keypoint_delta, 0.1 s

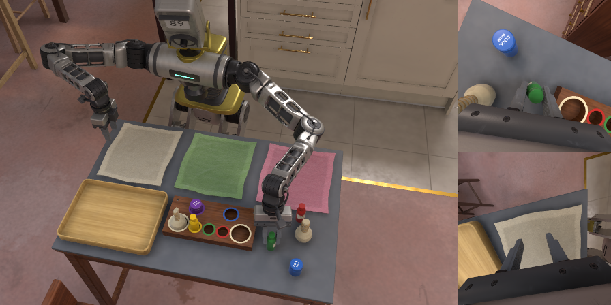R -469 1184 1077, 0 100 0, 22 0 98, 46. L 98 1247 660, -2 94 -34, -100 0 4, 29. Base. Camera 1300, -2 77 63, 100 3 0

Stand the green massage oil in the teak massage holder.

R500500500 L499488500504500500495500501 B500500500
